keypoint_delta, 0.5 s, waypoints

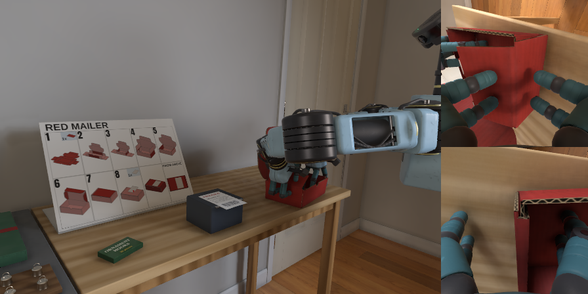R 381 345 1124, 2 100 2, -66 2 -75, 112, tips 19 -66 131, 19 66 131, -19 66 131, -19 -66 131. L 240 300 962, 41 73 55, -48 68 -55, 38, tips 19 28 112, 19 -26 111, -19 -28 112, -19 28 112. Base. Camera 361, 1 18 98, 100 -4 0

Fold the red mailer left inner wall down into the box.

R497509496501495500515505517t500501500i500496501m500497501r500500500 L544503546420528419427584429t500497499i500505498m500506498r500495498 B500500500
